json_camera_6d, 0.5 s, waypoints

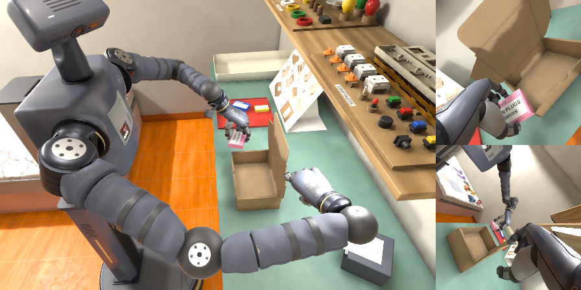R 214 120 734, 5 20 98, -55 -81 19, 32, tips 15 14 125, 15 80 126, 6 44 74, -10 40 66, -22 39 59. L 80 -27 1050, 4 73 68, -97 -13 20, 35, tips 15 -12 124, 15 -79 126, 6 -45 63, -10 -42 56, -22 -42 51. Base. Camera 1664, -4 -73 -68
{"right": {"position": [0.214, 0.120, 0.734], "rotation": [-0.835, 0.545, -0.073, -0.548, -0.813, 0.194], "gripper": 0.032, "thumb": [0.015, 0.014, 0.125], "index": [0.015, 0.080, 0.126], "middle": [0.006, 0.044, 0.074], "ring": [-0.010, 0.040, 0.066], "little": [-0.022, 0.039, 0.059]}, "left": {"position": [0.080, -0.027, 1.050], "rotation": [-0.239, 0.670, -0.703, -0.970, -0.133, 0.203], "gripper": 0.035, "thumb": [0.015, -0.012, 0.124], "index": [0.015, -0.079, 0.126], "middle": [0.006, -0.045, 0.063], "ring": [-0.010, -0.042, 0.056], "little": [-0.022, -0.042, 0.051]}, "base": [0.000, 0.000, 0.000]}

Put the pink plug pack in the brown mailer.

{"right": {"position": [0.214, 0.120, 0.734], "rotation": [-0.834, 0.547, -0.072, -0.549, -0.813, 0.194], "gripper": 0.032, "thumb": [0.015, 0.015, 0.125], "index": [0.015, 0.080, 0.126], "middle": [0.006, 0.044, 0.073], "ring": [-0.010, 0.040, 0.066], "little": [-0.021, 0.039, 0.058]}, "left": {"position": [0.127, 0.115, 0.921], "rotation": [0.041, 0.679, -0.733, -0.998, 0.056, -0.004], "gripper": 0.020, "thumb": [0.015, -0.024, 0.123], "index": [0.016, -0.068, 0.124], "middle": [0.006, -0.045, 0.063], "ring": [-0.010, -0.042, 0.057], "little": [-0.021, -0.041, 0.051]}, "base": [0.000, 0.000, 0.000]}
